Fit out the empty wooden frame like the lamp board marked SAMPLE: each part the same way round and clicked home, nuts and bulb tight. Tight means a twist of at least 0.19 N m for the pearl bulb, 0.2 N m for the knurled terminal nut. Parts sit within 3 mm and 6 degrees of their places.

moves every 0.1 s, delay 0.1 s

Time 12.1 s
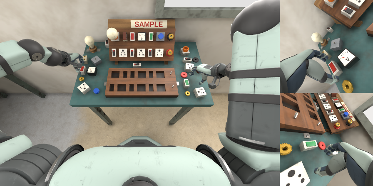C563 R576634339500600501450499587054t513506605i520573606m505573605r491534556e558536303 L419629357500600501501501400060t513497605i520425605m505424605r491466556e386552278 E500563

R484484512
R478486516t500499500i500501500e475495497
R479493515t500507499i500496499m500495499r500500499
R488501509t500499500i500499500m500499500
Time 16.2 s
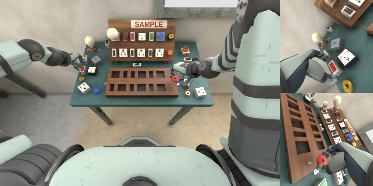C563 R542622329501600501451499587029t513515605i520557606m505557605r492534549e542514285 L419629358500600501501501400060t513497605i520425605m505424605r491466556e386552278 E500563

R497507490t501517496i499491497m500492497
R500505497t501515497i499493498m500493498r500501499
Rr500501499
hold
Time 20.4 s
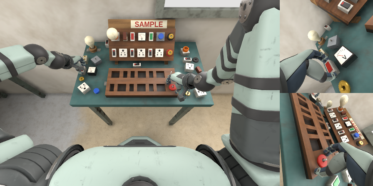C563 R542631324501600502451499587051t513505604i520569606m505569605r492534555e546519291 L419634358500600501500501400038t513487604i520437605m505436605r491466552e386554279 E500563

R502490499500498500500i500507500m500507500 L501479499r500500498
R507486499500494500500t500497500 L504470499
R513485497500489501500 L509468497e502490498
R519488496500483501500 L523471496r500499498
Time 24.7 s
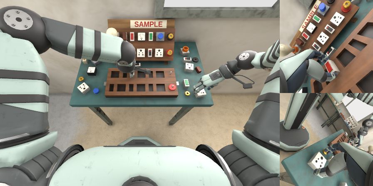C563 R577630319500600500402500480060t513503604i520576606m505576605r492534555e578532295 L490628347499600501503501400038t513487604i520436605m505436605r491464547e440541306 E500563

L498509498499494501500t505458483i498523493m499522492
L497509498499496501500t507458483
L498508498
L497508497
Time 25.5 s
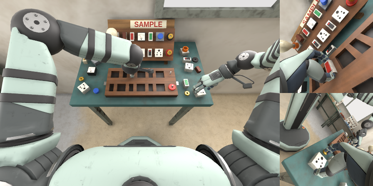C563 R577630319500600501402500480060t513503604i520576606m505576605r492534555e578532296 L490630348497600500513501401037t509486604i520437605m506436605r491464547e445543308 E500563

L496517496
L496517496
hold
hold
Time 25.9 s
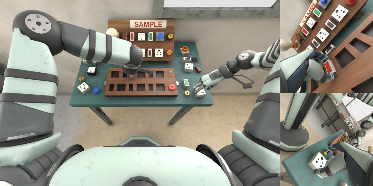C563 R577630320500600501402500480060t513503604i520576606m505576605r492534555e578532296 L490631349497600501513501401037t509487604i521438605m506436605r491463547e445544308 E500563

R499502501t500504500i500498500m500497500 L497510496498504500500t503477495i498511498m499512497
R499505502500500499500t500505500i500497500m500495500 L497506496499508499500t500501500i500501500m500501500
R498508501t500505500i500497500 L498502497499510498500i501500500m500499500
R498509499t500505500i500497500m500495500 L498499497500509498500t499500500i501500500
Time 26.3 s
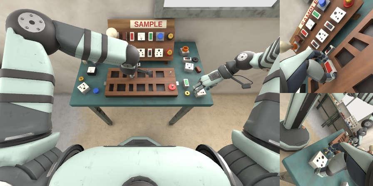C563 R577632320501600500402501480054t513506604i520573606m505572605r492534555e578533296 L490631348499600501506501400040t511489604i520437605m506436605r491463547e443543307 E500563

R499507498t500504500i500496500m500495500 L499498496500506499500t498500500i500499500m500499500
R500504498t500504500m500495500 Lm500499500
Rt500504500i500496500m500495500 L500499498500501500500t499504499i500497500m500495500
Rt500504500i500496500m500495500 L500499498t502506500i500493500m500491500r500501504e497503501
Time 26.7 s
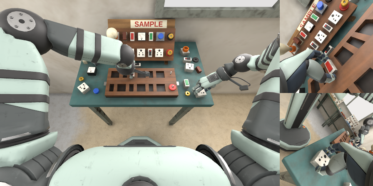C563 R577634319501600500402501480044t513511605i520570606m505567606r492534555e578535296 L490630347500600501499501400043t509489604i521433605m506433605r491463547e439542306 E500563

R499500499t500499500i500495500m501500500 Lt503505500i499492500e497503501
Ri500495500 Lt503502500i499495500m500497500r500501504
Ri500494500 Lt502500500i499500500m499501500r500501504
Rt500506499i499498499m500496499 Lt501499500i500502500m499503500r500501504
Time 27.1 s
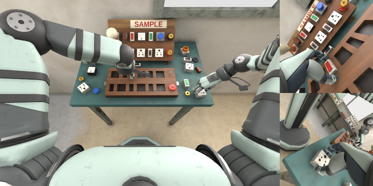C563 R577635319501600500402501480043t513510605i520564606m506566606r492534555e579535297 L490630347500600501499501400055t512494604i520426605m506426605r491465552e438543307 E500563

Rt501517498i499494499m499492498r500500498 Lr500501504
Rt502525495i499490498m499488497
Rt502525495i499488498m499488497r500500497e505500498
Rt502525494i499487497m500487496e513495491
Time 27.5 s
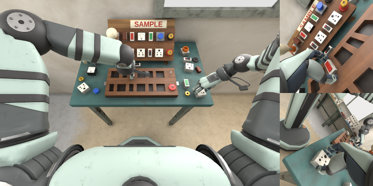C563 R577635319501600500402501480039t513513604i520564605m505564605r492534554e578535297 L490630347500600501499501400053t512494604i520428605m505428605r491466555e438543307 E500563

R499499499r500500498e519493486
Rr500500498e521494485
Rr500500498e521496485
Re521498485
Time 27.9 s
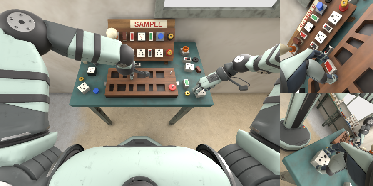C563 R577635319501600500402501480038t513513604i520564605m506564605r492534551e587532290 L490631347500600501499501400053t512493604i520428605m505428605r491466555e438543307 E500563

Rr500500498e520500485
Re520503486
R499499499e520505486
Rr500501498e519506487
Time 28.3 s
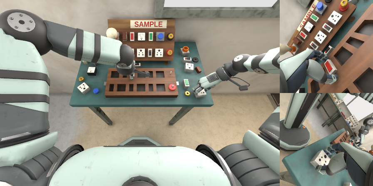C563 R577635319501600500402501480038t513513604i520564605m506564605r492534549e594532284 L490631347500600501499501400053t512493604i520428605m505428605r491466555e438543307 E500563

R499497499500503500500e516505488 L498497499t500502500i500498500m500497500
R498493500500510500500 L496490499500501500500t500504500i500496500m500496500
R495489499500519500500 L491484498500504500500
R490486499500528499500t501525494r500501499 L482482496500508500500i500498500
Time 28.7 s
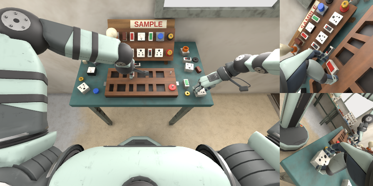C563 R576633319501600500400501495038t513513604i520564605m506564605r492535547e602532275 L488627347500600501496501400059t512496604i520425605m505425605r491466555e435541305 E500563

R485485500500533499500 L471483496500511500500
R479483501500535500500 L462485499500514500500
R474483502500536500500 L458489503500517499500e439507477
R469482503500536500500 L457492508500518499500e443513475
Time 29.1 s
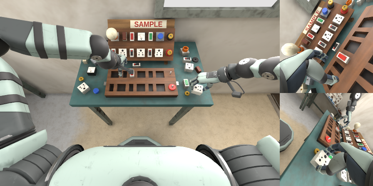C563 R570627320501600500408501539038t512513604i520564605m506564605r492536547e605528267 L476621347499600501479501402060t512497604i520424605m505424605r491466555e420538300 E500563

R465482503500537500500 L458495513500518500500e453514475
R461482504501537500500 L460496518500517500500
R458483505501536500500 L462498520500516500500
R457486505500534500500e448472525 L465500521501514500500
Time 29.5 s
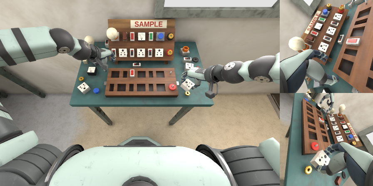C563 R552619322502600500446501584038t512513604i520564605m506564605r492536547e596518266 L457619355500600501453501412060t512497604i520424605m505424605r491466555e397544289 E500563

R456490504500531501500e433473527 L468502522501513500500
R455496504500530501500e414476527 L470503524500513500500
R455503504500529501500 L471504526500512500500
R464512503501522501500 L473507526500511501500
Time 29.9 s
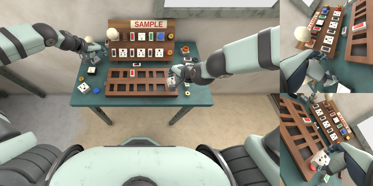C563 R536617324503600499482501598038t512513604i520564605m506564605r492536547e572509275 L445620364501600501439501421060t512497604i520424605m505424605r491466555e395547288 E500563

R477520501501514501500 L476508525500510501500
R490519500500507501500 L484509519500508500500
R498514499 L492511513501505500500
R501507499 L496509506
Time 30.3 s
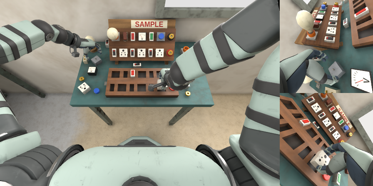C563 R528624325502600500500500600038t512513604i520564605m506564605r492536547e547511282 L437624374501600501429501430060t512497604i520424605m505424605r491466555e400551293 E500563

L498506501
Rt503525494r500501500 L500504499500500500500
hold
R501500499500501500500
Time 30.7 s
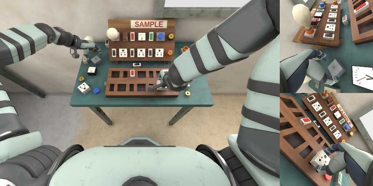C563 R528626325502600500500500600038t513513604i520564605m506564605r492536546e546513284 L435627375500600501428501431060t512497604i520424605m505424605r491466555e401554295 E500563

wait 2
R501499499
hold
R502499499 L501498498
R503499499 L502498498
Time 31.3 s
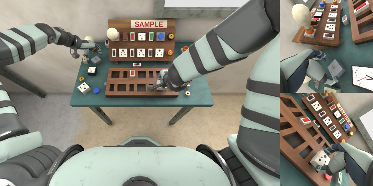C563 R528626325502600500501500600038t513513604i520564605m506564605r492537547e545513284 L436627375500600501428501431060t512497604i520424605m505424605r491466555e401554295 E500563

hold
L502499499
R501500499
hold
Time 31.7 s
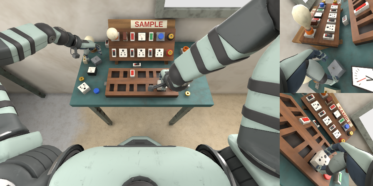C563 R528626325502600500501500600038t513513604i520564605m506564605r492537547e546513284 L436627375500600501428501431060t512497604i520424605m505424605r491466555e401553295 E500563

hold
R500503499500499500500
R500506499499499499500
R500506499
R501505498
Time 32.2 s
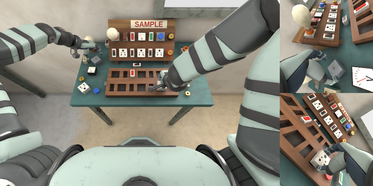C563 R528627325503600499500501600038t513513604i520564605m506564605r492537547e545514285 L436627375500600501428501431060t512497604i520424605m505424605r491466555e401553295 E500563

R501503498
R501502499
hold
hold
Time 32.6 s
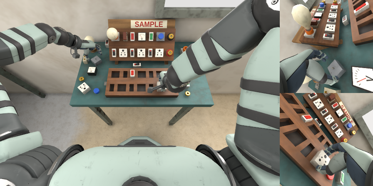C563 R528629325503600499500501600038t513513604i520564605m506564605r492537547e544515286 L436627375500600501428501431060t512497604i520424605m505424605r491466555e401553295 E500563

L501499499
hold
hold
R500500499
hold
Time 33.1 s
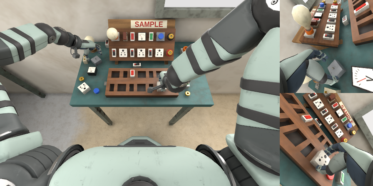C563 R528629325503600499500501600038t513513604i520564605m506564605r492537547e544515286 L436627375500600501428501431060t512497604i520424605m505424605r491466555e401553295 E500563

hold
R501503499501504501500t502530491i498485497m499485495
R501506499501508501500t504540485i498480495m499480493
R500508499501508501500t504541484i498479495
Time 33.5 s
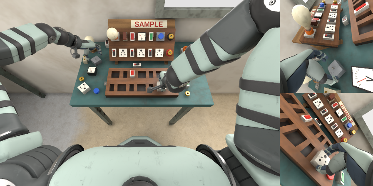C563 R528629325502600499502500600038t513513604i520564605m506563605r492537547e543515286 L436627375500600501428501431060t512497604i520424605m505424605r491466555e401553295 E500563

R500509498500506501500
R501508499t507541483m499479492
R502506499
R502508498
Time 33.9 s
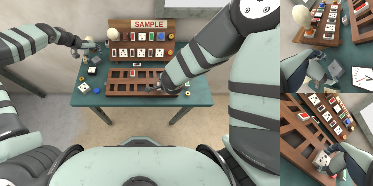C563 R528631325501600500511500599037t510513604i521563605m506564605r492537547e540517288 L436627375500600501428501431060t512497604i520424605m505424605r491466555e402554295 E500563

R501510498
R501512498
R502513497
R502514497498501500500
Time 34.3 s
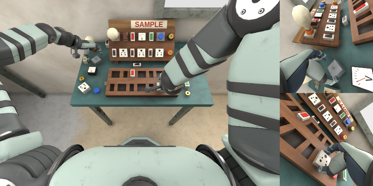C563 R528632326501600501511499599037t509513604i521562605m507563604r492537547e539518289 L436627375500600501428501431060t512497604i520424605m505424605r491466555e402554296 E500563

R502515497
R502515497498500500500t507541485i497480494
hold
R502514496
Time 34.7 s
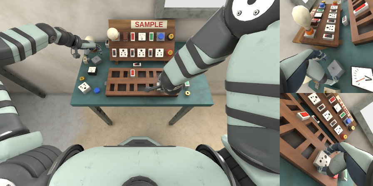C563 R528632327501600501511499599037t509512604i521561605m507563604r492537547e539519290 L436627376500600501428501431060t512497604i520424605m505424605r491466555e402554296 E500563

hold
R502513496498499499500t506533491i498485497m498485496
R501507496499494500500t502512499i499495499m499495499
R500500497499490500500t500499500i500501500m501500500
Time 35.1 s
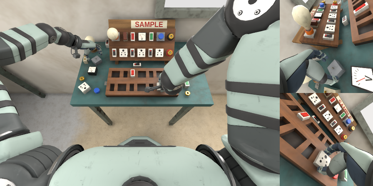C563 R528632326502600501509499600038t509512604i520562605m506563604r492537547e539519290 L436627376500600501428501431060t512497604i520424605m505424605r491466555e402554296 E500563

R500499497499492500500m501500500
R500498497t499500500i501500500m501500500
R501491497t499500500m500501500
R501485497t499498500i500502500m500503500
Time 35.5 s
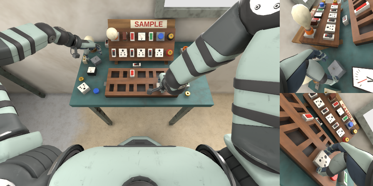C563 R528631325501600500501500600042t509510604i521565605m507565605r492537547e543516287 L436627375500600501428501431060t512497604i520424605m505424605r491466555e401553294 E500563

R501485498t501494500i500505500m500507500r500499502
R502490499t502496500i499506500m499506500r500499504
R502495500t503499500i499504500m499503500r500499504
R501498500t502502500m499500500r500499505
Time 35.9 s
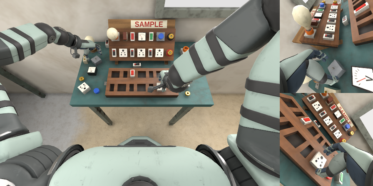C563 R528626325501600500501500600052t510506604i520570605m506571605r492536549e545513284 L436627375500600501428501431060t512497604i520424605m505424605r491466555e401553295 E500563

Rr500499504
Rr500499504
Rt501503500i500498500m500499500r500499503
R501500498t501507500i500494500m500495500
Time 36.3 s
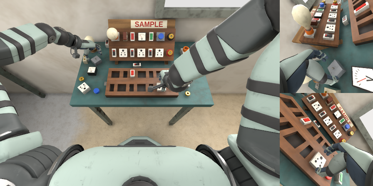C563 R528626325501600500501500600049t512508604i520570605m505571605r492534555e545513284 L436627375500600501428501431060t512497604i520424605m505424605r491466555e401553295 E500563

R501500498501500500500t501510500i500491500m500492500
R500499498t501511500i500489500m500490500
Rt500509500i500496500m500490500
R501500498t500502500i500496500m500496500
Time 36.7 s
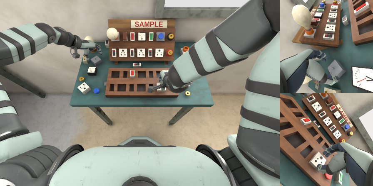C563 R528626324501600501501499600028t513519604i520559605m505560605r492534556e545513283 L436627375500600501428501431060t512497604i520424605m505424605r491466555e401553295 E500563

R501501499t500502500i500497500m500496500
R501502499t500502500i500498500m500499500
R501503499t501518495i499491498m500491497r500500498
R501504499t500500501i500499500m500499500r500501500
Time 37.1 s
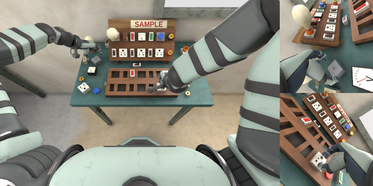C563 R528627324501600501501499600023t513522604i520557605m505557605r492534556e544513284 L436627375500600501428501431060t512497604i520424605m505424605r491466555e401553295 E500563

R501504499t500505499i500497499m500497499r500500499
R501504499t499492502i501504501m500504502r500500501
R501504498
R500504498499500500500t500495501
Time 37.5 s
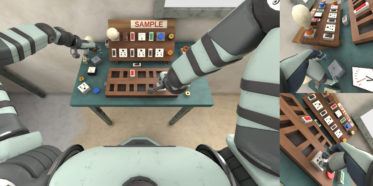C563 R528628324501600501501499600017t513525604i520555605m505555605r492534555e544514285 L436627375500600501428501431060t512497604i520424605m505424605r491466555e401553295 E500563

R500504498
R501506498
R501507498t500497501
R501508497m500502501
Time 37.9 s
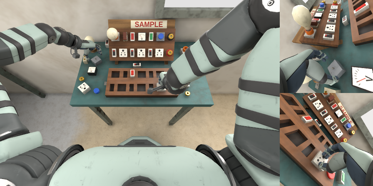C563 R528629325502600501501499600019t512524604i520556605m505555605r492534555e544515287 L436627375500600501428501431060t512497604i520424605m505424605r491466555e401553295 E500563

R500509497t501496501
Rm500502501
hold
Rt501495502
Rm500503501
R500508497t502492502i500503501m500505501 L501500500t500497500i500502500m500502500
R501504498t502487501i500507501m500510501 L501503500t500493500i500506500m500505500
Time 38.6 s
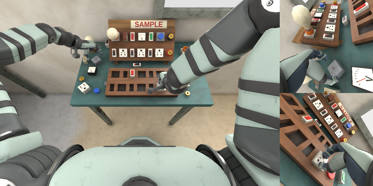C563 R528629325501600500501500600019t512524604i520557605m505556605r492534555e544515287 L436627375500600501428501431060t512497604i520424605m505424605r491466555e401554296 E500563

R501499499t502481500i500512500m500514500 L500507500
R501493499t502476500i500517500m500518500 L500511500t500494500i500506500m500505500
R501488499t500488499i500516499m500516499 L501513499t500495500i500505500m500505500
R501490498t499498500i500506500m500504500 L501510498t500495500i500505500m500505500
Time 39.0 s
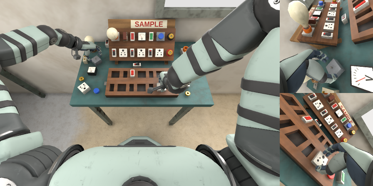C563 R528628324501600499501501600048t514508605i520567606m505570605r492534555e544514285 L436630375500600501428501431048t512491604i520430605m505429605r491466555e401555295 E500563

Rt499503500i500499500m500497500 L501507498t500496500i500505500m500505500
Rt499503500 Lt500501500i499500500m500505500
Rt500502500 Lt500496500i500502500m500502500
Lt501486498i499506499m500505499r500500498
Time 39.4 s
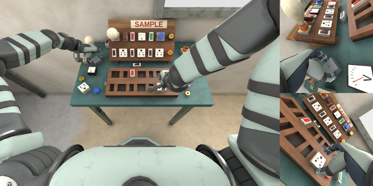C563 R528626324501600500501500600054t513506604i520572605m505573605r492534555e545512283 L436634375500600501428501431042t512488604i520434605m505434605r491466555e402557296 E500563

Rt500501500 Lt502476495i499511498m500508497
Lt502475494i499511498m500510497r500500497
Lt502475494i499513498m500512497
Lr500500498
Lr500500498
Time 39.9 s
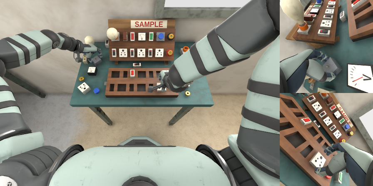C563 R528626324502600500501500600052t513507604i520572605m505572605r492534555e545512283 L436634375500600501428501431038t512486604i520435605m505435605r491466552e402557296 E500563

R501497500t500499500i500501500m500501500 L501494498r500500498
R503491501500499500500 L503483498
R509487506500498500500 L511475492500503500500r500500498
R517488512501496500500 L526474482500506500500e498485494
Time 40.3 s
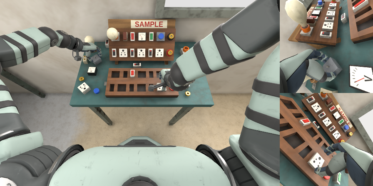C563 R529623325502600500499500600053t513506604i520572605m505573605r492534555e549510281 L438628374500600501427501432038t512486604i520435605m505435605r491466550e402553295 E500563

R525492520501494500500 L539477474500509500500e498487494
R532496527500492500500 L548482470500511500500r500499498e502488497
R535500530500491500500 L554488469500513500500e507489502
R535502531500491500500 L557491470500514500500e513491507
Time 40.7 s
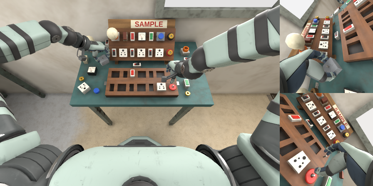C563 R541621336502600500488500599054t513506604i520572605m505573605r492534555e568513282 L456621362500600501417501444038t512486604i520435605m505435605r491465548e401547293 E500563

R535503531500491500500 L558492472500514500500e518492511
R535505530500491500500 L559494475500514500500e524494515
R535505530501491500500 L560496478500514500500e530496518
R535507530501491500500 L561498481500515500500
